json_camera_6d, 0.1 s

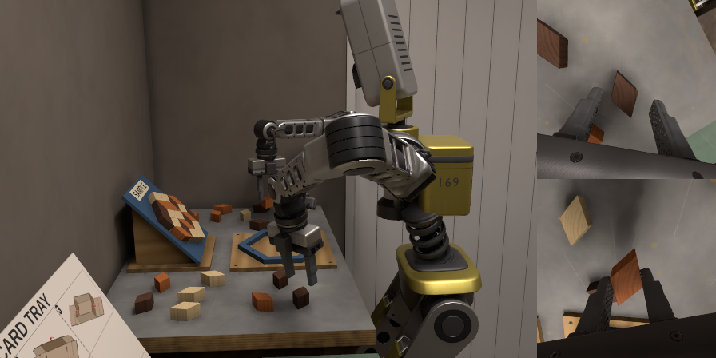R -4 52 1739, 2 97 23, 94 -10 34, 32. L 70 207 1180, 16 92 36, 71 15 -69, 54. Base. Camera 538, -2 -97 -23
{"right": {"position": [-0.004, 0.052, 1.739], "rotation": [-0.353, -0.213, 0.911, 0.935, -0.097, 0.340], "gripper": 0.032}, "left": {"position": [0.070, 0.207, 1.180], "rotation": [0.689, -0.369, 0.623, 0.706, 0.147, -0.693], "gripper": 0.054}, "base": [0.000, 0.000, 0.000]}

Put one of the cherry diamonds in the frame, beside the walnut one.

{"right": {"position": [0.005, 0.054, 1.705], "rotation": [-0.220, -0.225, 0.949, 0.975, -0.067, 0.210], "gripper": 0.029}, "left": {"position": [0.070, 0.207, 1.180], "rotation": [0.689, -0.370, 0.623, 0.706, 0.147, -0.693], "gripper": 0.054}, "base": [0.000, 0.000, 0.000]}
